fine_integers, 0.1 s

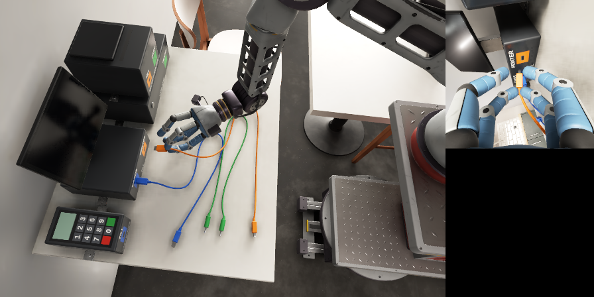R 863 -8 60, 79 57 -21, -26 1 -97, 20, tips 18 -23 146, 18 13 147, -18 7 146, -18 -9 147. Camera 712 311 759, 1 -41 -91, -99 -11 4
86277,-804,6030,-15443,9517,-5668,1984,1834,-2309,14638,1842,1275,14655,-1842,726,14645,-1842,-941,14664

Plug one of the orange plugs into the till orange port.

86518,-849,5890,-15434,9588,-5665,1987,1832,-2318,14637,1842,1286,14651,-1842,-1755,13260,-1842,1505,13322
